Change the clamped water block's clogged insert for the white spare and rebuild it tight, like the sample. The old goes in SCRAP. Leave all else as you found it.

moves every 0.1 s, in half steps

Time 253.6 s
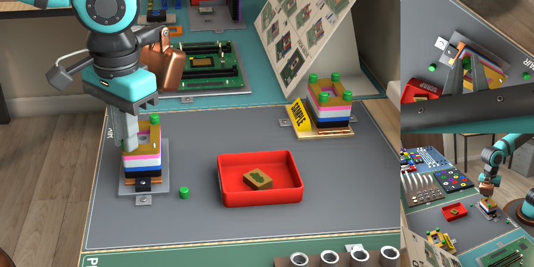C532 R464605415499600500432499574014

R500498500500642497500
R500498500499642497500
R500498500501642498500
R500498500500642500500
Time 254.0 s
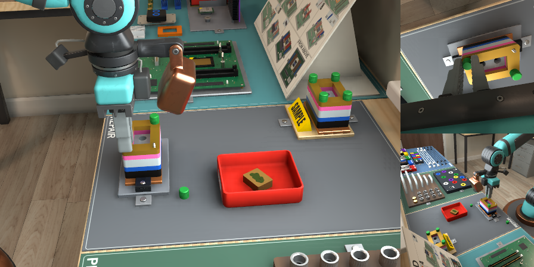C532 R464605415500600501508499600014

R502498500500642500500
R502496499500642500500
R502496499499644498500
R502496499499644498500
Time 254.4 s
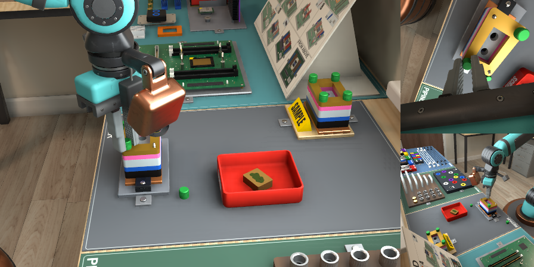C532 R464605415500600501578499562014

R501496498498642499500
R501496498498642499500
R501496498498642499500
R500496498498642500500
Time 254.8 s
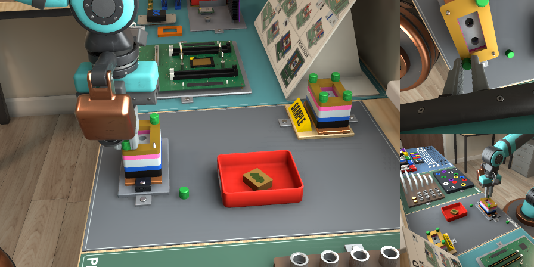C532 R464605415501600500599499485014

R500496498500642500500
R499496498500636500500
R499496498500598500500
hold
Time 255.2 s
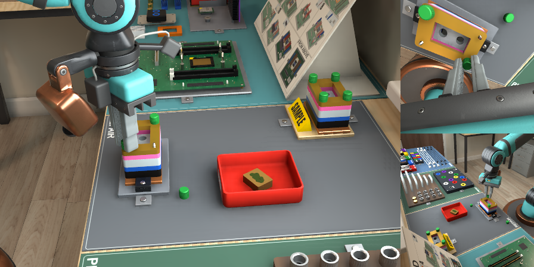C532 R464605415500600499566499425014

R500496497500520500500
hold
hold
hold
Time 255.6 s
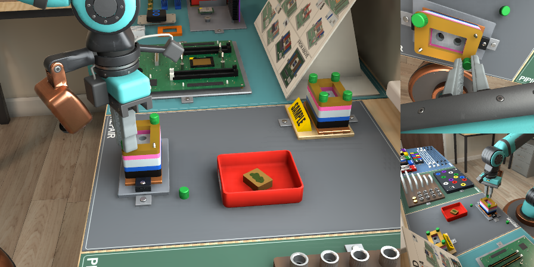C532 R464606415500600500554500416014

R498498499
hold
hold
hold
R498498499500500500500
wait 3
R498498499500456500510
R499496497500414500508
R500496497500380500500
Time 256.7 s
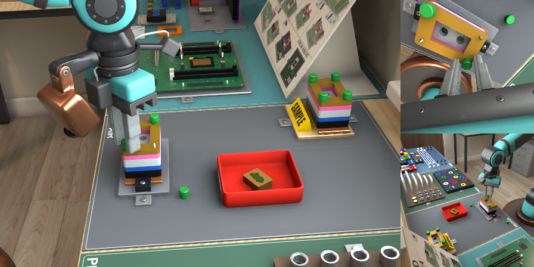C532 R464606415500600500569500428022

R499496499499368499500
R497498500500362497500
R498498501501358497500
R498498500500356500500
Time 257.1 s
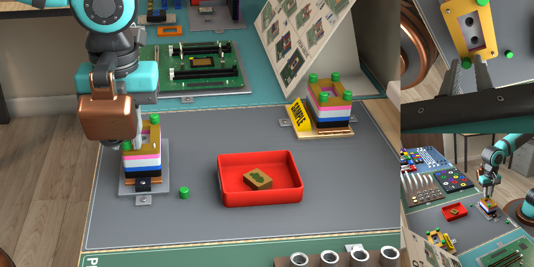C532 R465605415501600500600499497022

R498498500500356500500
R498498500500358500500
R498498499500358500500
R497498501500358500500
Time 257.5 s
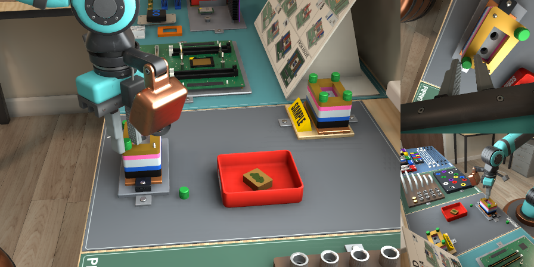C532 R465605415500600500562500578022

R497498500501358499500
R497496499502358499500
R497496499502358499500
R498496500500358500500
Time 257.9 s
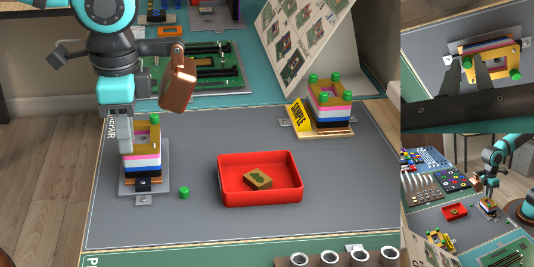C532 R464605415500600501485499599022

R498498500500358500500
R498498500500356500500
R498498499500356500500
R498498499500358500500
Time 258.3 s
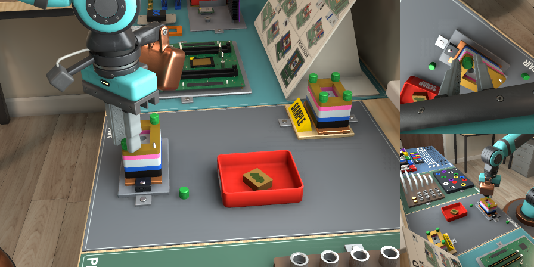C532 R464605415499600500417499556022

R499498498500358500500
R497498499502358499500
R498498501502358499500
R498498500500358500500
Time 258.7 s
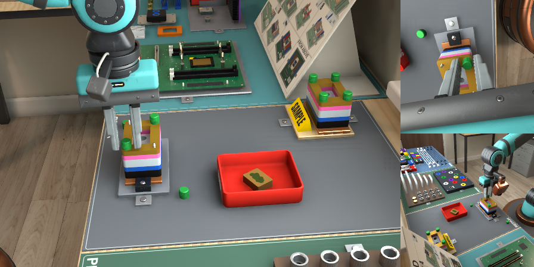C532 R464605415500600500402500478022

R498498500500358500500
R498498499499356502500
R498498499499360502500
R499498499500394500500
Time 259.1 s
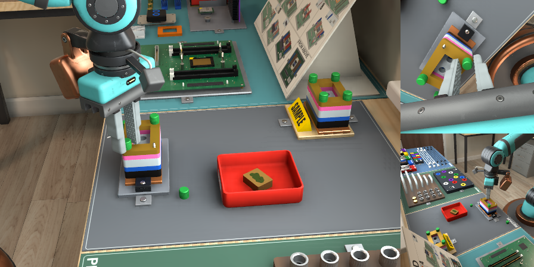C532 R464605415499600499449499414022

R499498498500438500500
hold
hold
hold
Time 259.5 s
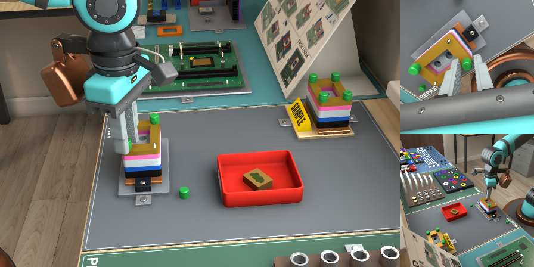C532 R464605415499600499465499406022

R498496501
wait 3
R498498501
hold
hold
R498498501500546500478
R498498501500592500500
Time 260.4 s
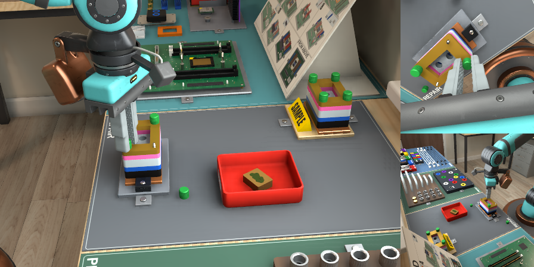C532 R464605415499600499454499411014

R498498501500628500500
R498498501500638500500
R499498501500642500500
R499498502501642498500
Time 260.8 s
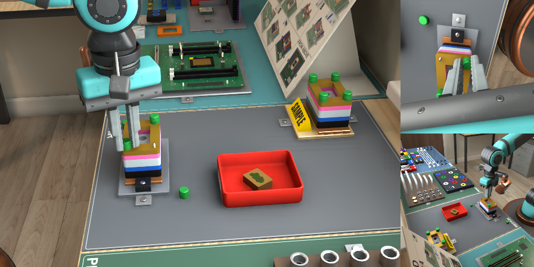C532 R464605415499600500405499470014

R499498502501644498500
R500498502500644498500
R500498502500644498500
R500498502500644500500
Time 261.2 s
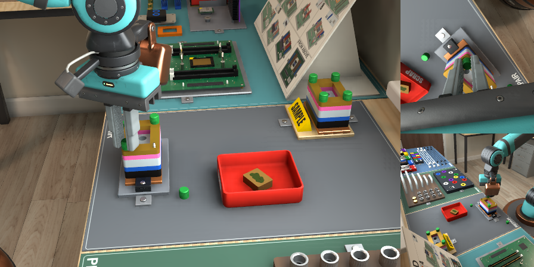C532 R464605415499600500413499549014

R501498502500644500500
R501498502500642500500
R500498500499642499500
R500498500499642497500
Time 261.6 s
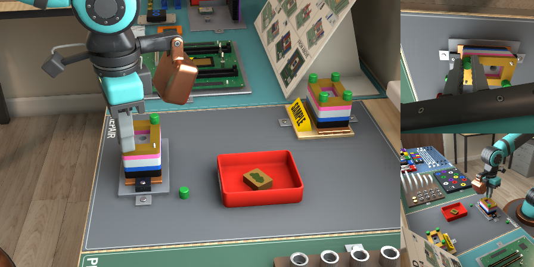C532 R464605415499600501477499597014

R500498500499644497500
R500498500500644498500
R500498500500644500500
R500498500500644500500
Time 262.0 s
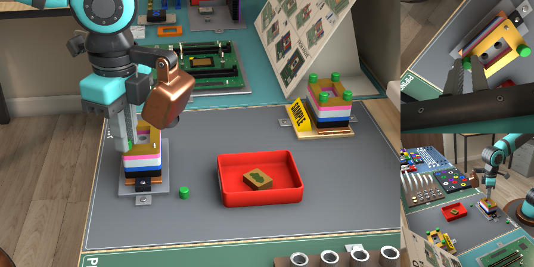C532 R464605415500600501556499583013

R500498500500642500500
R500498500499642498500
R500498500498642499500
R500498500500644500500
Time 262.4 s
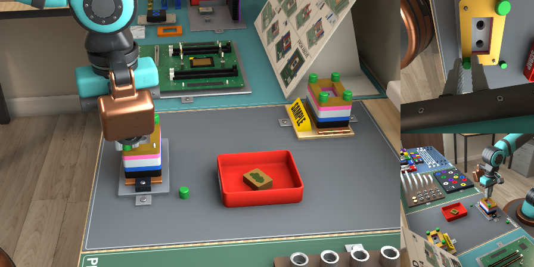C532 R464605415501600500596499526013

R500498500500644500500
R500498500500644500500
R500498500500644500500
R500498500500636500500
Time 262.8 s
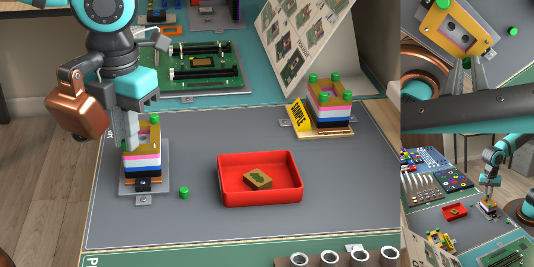C532 R464605415500600499579499439013

R500498500500598500500
hold
R500498500500520500500
hold
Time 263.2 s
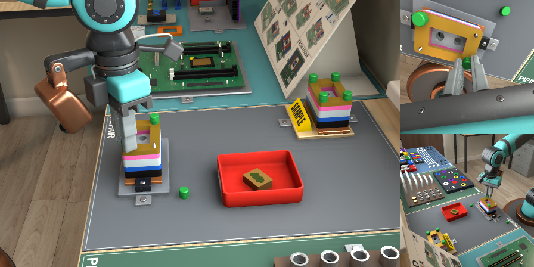C532 R464605415500600499555499416013

hold
hold
R498498499
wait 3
R500498500500456500510
R500498500500412500509
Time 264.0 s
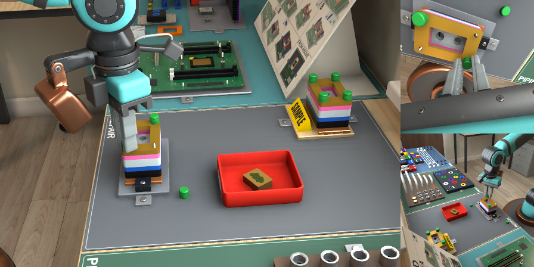C532 R464605415500600499555499417015

R500498500501378498500
R497498500501364499500
R497498500500360500500
R498498501500358500500
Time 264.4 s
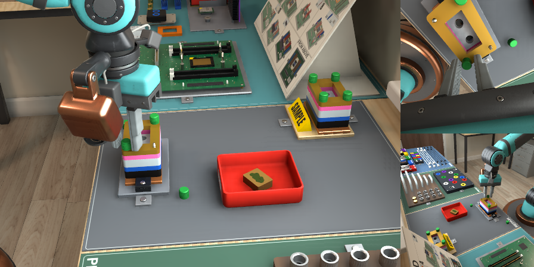C532 R464606415500600500598500479022

R498498500500358500500
R498498500500356498500
R498498500500356498500
R498498499501358498500
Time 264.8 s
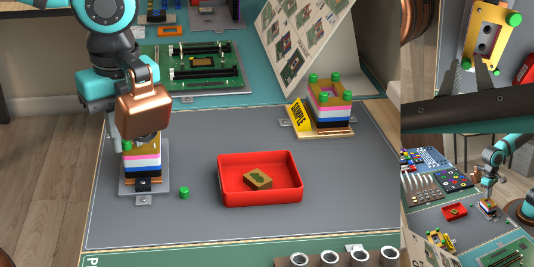C532 R465606415500600500582500558022

R497498500500358500500
R497496500500358500500
R497496499500358500500
R497496499502358499500
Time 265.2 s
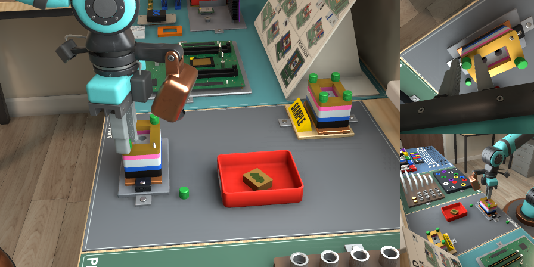C532 R464606415500600500514500599022

R498498500502358500500
R498498500500358500500
R498498499500356500500
R498498499500356500500
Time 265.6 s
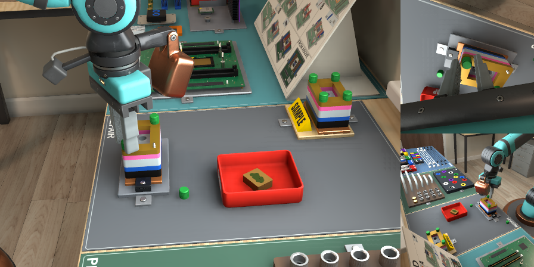C532 R464606415500600500437500578022

R498498499500358500500
R499498498500358500500
R497498499500358500500
R498498501500358500500
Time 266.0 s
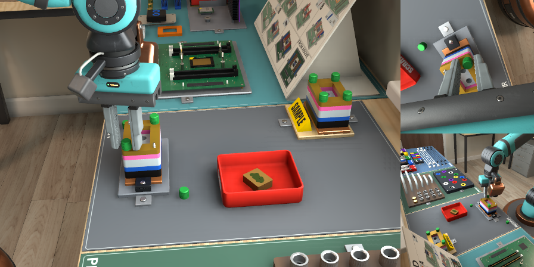C532 R464606415500600500400500506022

R498498500500358500500
R498498500500358500500
R498498499500356500500
R498498499500362500500
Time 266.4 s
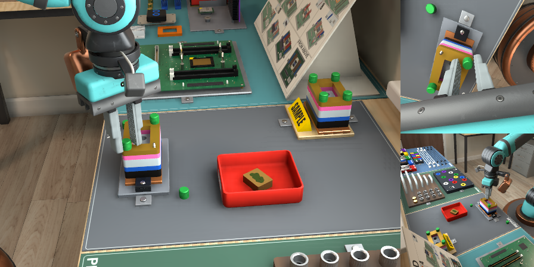C532 R464606415500600500427500431022

R499498499499398501500
hold
R498496501500478500500
hold
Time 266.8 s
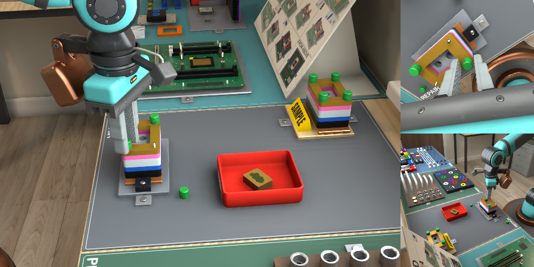C532 R464606415500600499464499407022

hold
R497498499
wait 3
R499500498
hold
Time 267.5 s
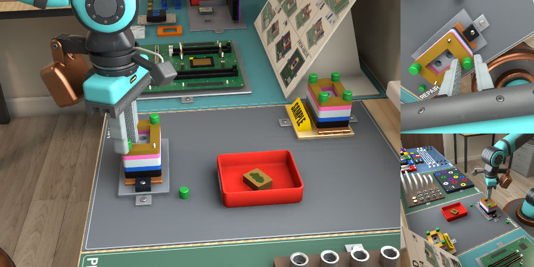C532 R464606415500600500465500406022

hold
hold
R497498499500546500478
R497498499500592500500
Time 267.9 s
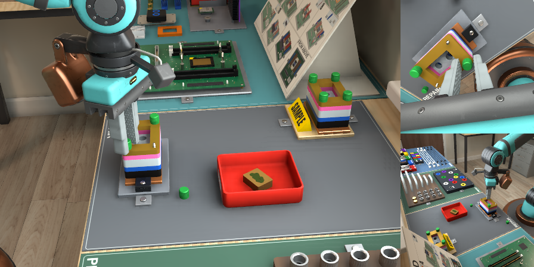C532 R464606415500600500454500411014

R497498499500626500500
R497498499500638500500
R497498500500642500500
R497496500500642500500
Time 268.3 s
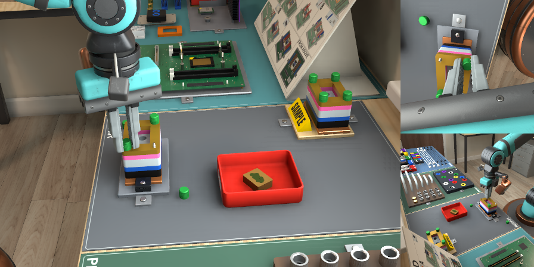C532 R464606415499600500405499470014

R499496502500642500500
R500496502500642500500
R500496502500644500500
R500496500500644498500
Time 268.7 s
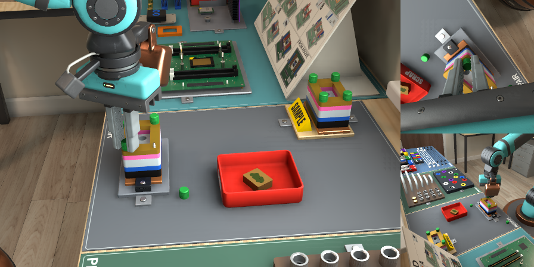C532 R464606415499600500413499550014

R500496500501642497500
R500496500500642497500
R501496501500642497500
R502496501500642500500
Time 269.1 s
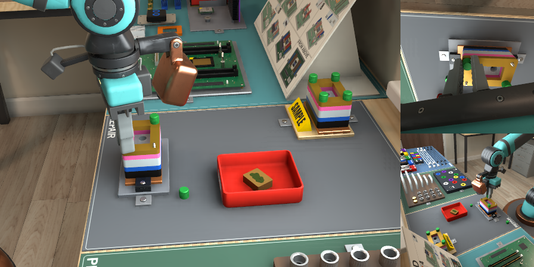C532 R464606415499600501467499594014

R502496501500642500500
R502496500500644498500
R502496500498644498500
R502496499498644499500
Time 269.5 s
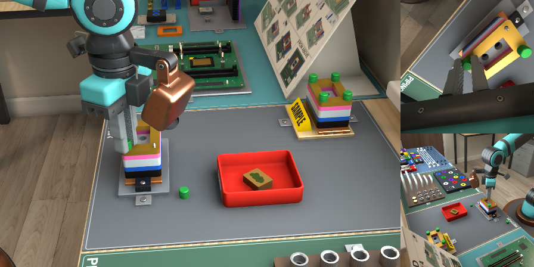C532 R464606415500600501556500583014

R502496499499642498500
R502496499499642498500
R501496498498642499500
R501496498498642499500
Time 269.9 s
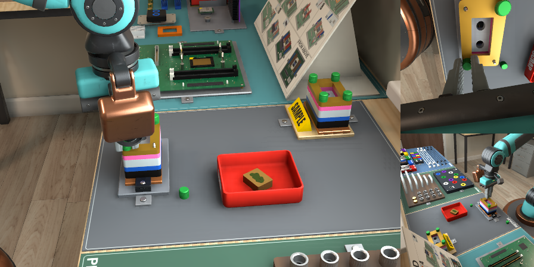C532 R464606415500600500599500516014

R501496498498642499500
R500496498500642500500
R500496498500642500500
R499496498499636498500
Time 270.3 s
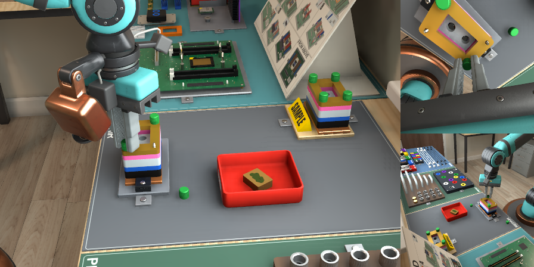C532 R464606415500600500585500447014

R499496498499598498500
hold
R498496499500520500500
hold
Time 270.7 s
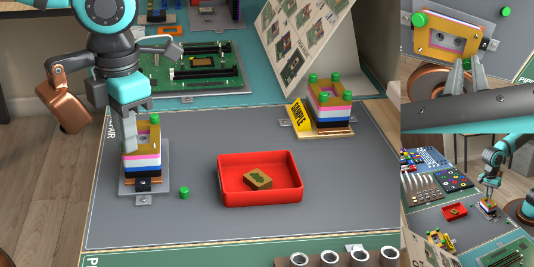C532 R464606415500600499555499416014

hold
hold
R499496497500454500510
R499496497500408500508
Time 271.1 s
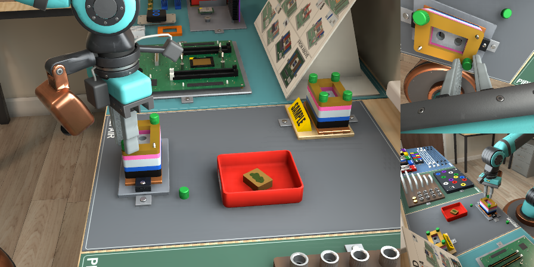C532 R464606415500600500559500419019

R498496499500372500500
R497498500500362500500
R497498499500358500500
R498498501499358498500
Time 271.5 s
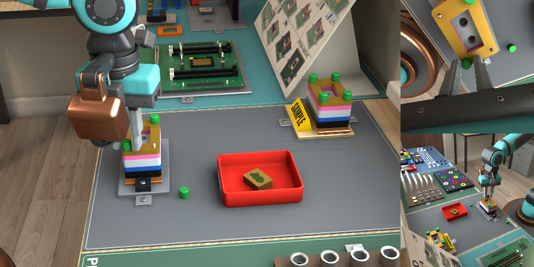C532 R465606415500600500600500491022

R498498500500358498500
R498498500500358498500
R498498500500356500500
R498498499500356500500
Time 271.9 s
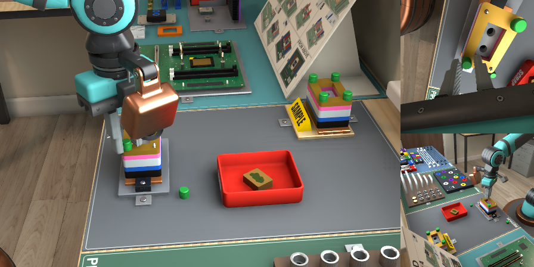C532 R465606415500600500574500567022

R497498500500358500500
R497498500500358500500
R497498499502358499500
R497498499502358499500
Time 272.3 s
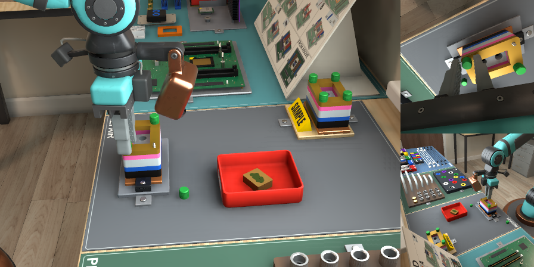C532 R464606415500600501501499600022

R498496500500358500500
R498496500500358500500
R498498499500356500500
R498498499500356500500
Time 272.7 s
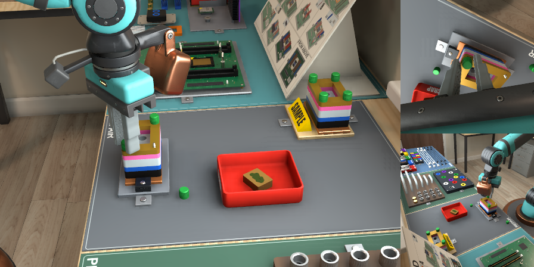C532 R464606415500600500428500569022

R498498499500358500500
R497498500500358500500
R497498499500358500500
R498498499500358500500
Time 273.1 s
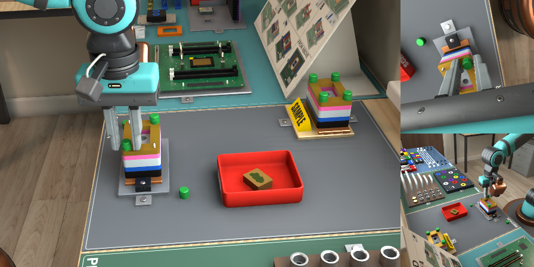C532 R464606415500600500400500494022

R498498500500358502500
R498498500500358502500
R500498500500356500500
R498496499500364500500
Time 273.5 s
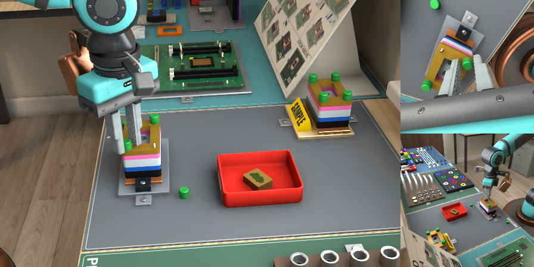C532 R464606415500600500436499423022

R499496499500402500500
hold
hold
hold
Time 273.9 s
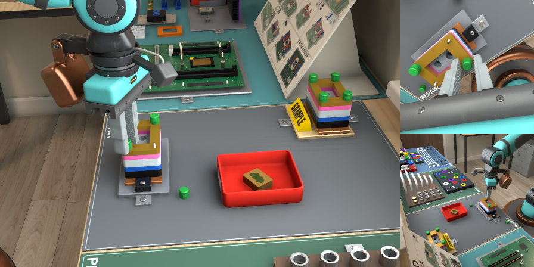C532 R464606415500600499464499407022

hold
R498498501500500500500
R498498501500524500478
R498498501500568500500
R497498499500608500500
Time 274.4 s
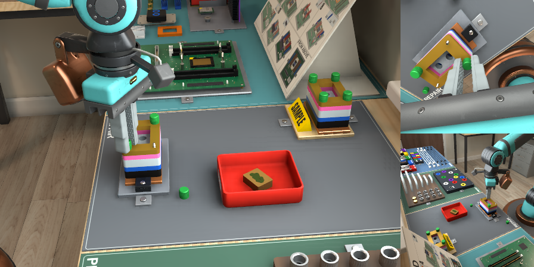C532 R464606415499600499453499412014

R497498499500630500500
R497498500500638500500
R497498500500642500500
R499498502500642500500
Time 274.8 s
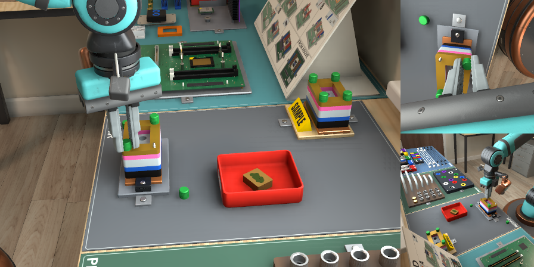C532 R464606415499600500405499469014

R499498502500642500500
R500498500500642500500
R500498500500642498500
R500498500499642498500
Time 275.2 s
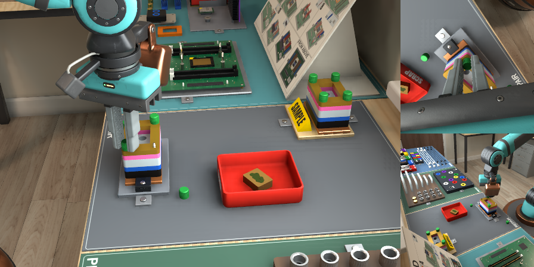C532 R464606415499600500413499549014

R500498500499642498500
R500498500499642498500
R502498501498642499500
R502498501499642497500
